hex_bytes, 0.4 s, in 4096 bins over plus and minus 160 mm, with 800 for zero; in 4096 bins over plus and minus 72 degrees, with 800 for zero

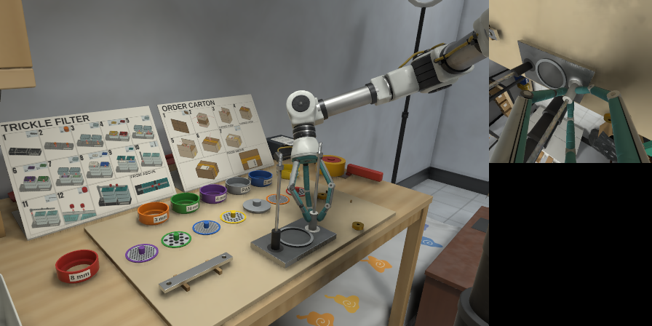R 181 421 794, 8 85 -52, 89 18 43, 18, tips 0 -14 199, 15 9 199, -13 8 199. Base. Camera 1301, 1 33 94, 100 -2 0

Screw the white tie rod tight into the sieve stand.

7FF8058008938378FDFCB8008047FE8077F97FF8057FB801800800800
